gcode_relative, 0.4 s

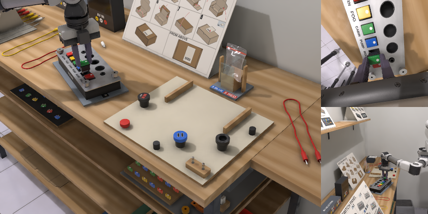R 626 102 95, -1 1 -100, 94 -33 -1, 26. Base. Camera -36 -823 736, 59 54 -60, 66 -75 -4

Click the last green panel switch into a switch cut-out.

G91 G1 X0.1 Y0.1 Z-18.3 A0.0 B0.0 C-0.2 S0.0
